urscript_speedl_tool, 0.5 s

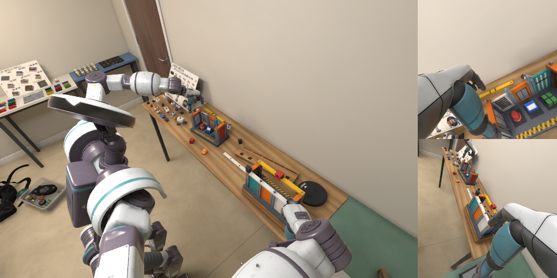R 182 721 296, 0 100 0, 13 0 99, 119, tips 21 -14 152, 30 130 154, 6 130 154. L -180 854 1246, 1 100 4, -69 4 -72, 68, tips 21 3 153, 21 -117 155, 9 -54 93. Camera 1065, -7 68 73, 99 11 0

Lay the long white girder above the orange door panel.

speedl(in_tool([0.000, 0.000, 0.000, 0.00, 0.00, 0.00]), a=5) # right
rq_move(0) # right
set_thumb([0.000, 0.000, 0.000]) # right
set_index([0.000, 0.000, 0.000]) # right
set_middle([0.000, 0.000, 0.000]) # right
speedl(in_tool([0.215, 0.051, 0.031, 0.00, 0.01, 0.08]), a=5) # left
rq_move(167) # left
set_thumb([0.002, -0.032, -0.014]) # left
set_index([0.002, 0.034, -0.021]) # left
set_middle([0.000, 0.000, 0.000]) # left
